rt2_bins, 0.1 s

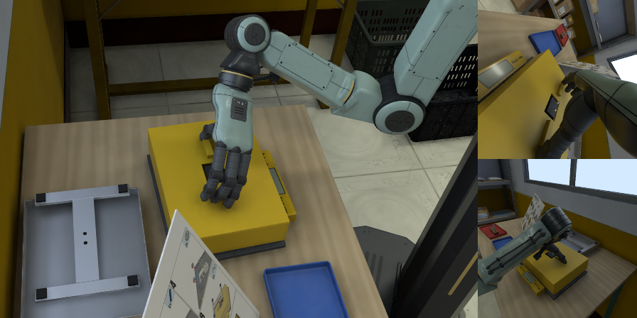R 448 245 102, 37 24 -90, -52 85 1, 115, tips 20 -28 139, 28 146 137, 5 135 143, -17 134 141. Base. Camera 241 959 951, 14 -66 -74, -95 -30 8

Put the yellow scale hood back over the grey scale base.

0 128 128 125 128 128 128 0 128 128 128 128 128 128 128 128 128 128 128 128 128 128 128
